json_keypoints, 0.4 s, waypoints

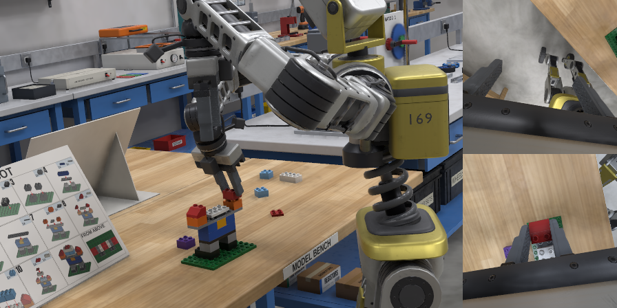R 333 -151 142, -22 -34 -91, -83 55 0, 30. L 311 290 380, 0 0 -100, 0 -100 0, 110. Base. Camera 144 1558 628, 10 -97 -23, -99 -9 -8
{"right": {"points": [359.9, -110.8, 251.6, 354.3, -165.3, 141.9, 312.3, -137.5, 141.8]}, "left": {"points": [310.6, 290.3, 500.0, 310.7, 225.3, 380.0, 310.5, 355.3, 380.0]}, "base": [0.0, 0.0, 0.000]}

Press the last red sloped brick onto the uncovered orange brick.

{"right": {"points": [360.1, -111.0, 238.9, 341.9, -157.1, 129.2, 325.1, -146.0, 129.2]}}
